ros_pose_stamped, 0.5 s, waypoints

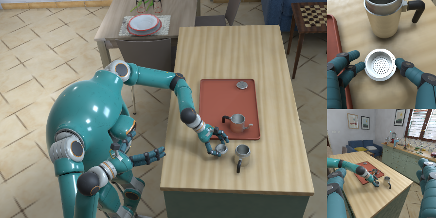R 363 -231 454, 47 88 -7, 88 -46 14, 126, tips 0 -75 146, 12 74 147, -12 74 147. L 548 137 37, 64 -2 -77, -17 -98 -11, 58, tips 0 33 145, 12 -47 147, -12 -37 147. Base. Camera 750 -956 1415, -28 65 -70, 95 31 -9
right_pose: {position: {x: 0.3627, y: -0.2308, z: 0.4537}, orientation: {x: -0.600, y: -0.418, z: -0.608, w: 0.309}}
right_gripper: {position: 0.1261}
right_thumb: {thumb_x: 0.0000, thumb_y: -0.0749, thumb_z: 0.1456}
right_index: {index_x: 0.0115, index_y: 0.0736, index_z: 0.1467}
right_middle: {middle_x: -0.0115, middle_y: 0.0736, middle_z: 0.1467}
left_pose: {position: {x: 0.5477, y: 0.1371, z: 0.0371}, orientation: {x: -0.935, y: 0.098, z: -0.341, w: 0.024}}
left_gripper: {position: 0.0579}
left_thumb: {thumb_x: 0.0000, thumb_y: 0.0331, thumb_z: 0.1454}
left_index: {index_x: 0.0115, index_y: -0.0468, index_z: 0.1465}
left_middle: {middle_x: -0.0115, middle_y: -0.0369, middle_z: 0.1470}
base: {forward: 0.0000, left: 0.0000, turn_left: 0.000}

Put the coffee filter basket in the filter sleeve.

right_pose: {position: {x: 0.3626, y: -0.2308, z: 0.4540}, orientation: {x: -0.600, y: -0.418, z: -0.608, w: 0.309}}
left_pose: {position: {x: 0.5814, y: 0.1238, z: 0.1439}, orientation: {x: -0.932, y: 0.117, z: -0.343, w: 0.017}}
left_gripper: {position: 0.0431}
left_thumb: {thumb_x: 0.0000, thumb_y: 0.0227, thumb_z: 0.1437}
left_index: {index_x: 0.0115, index_y: -0.0464, index_z: 0.1465}
left_middle: {middle_x: -0.0115, middle_y: -0.0189, middle_z: 0.1439}
base: {forward: -0.0001, left: 0.0001, turn_left: 0.000}
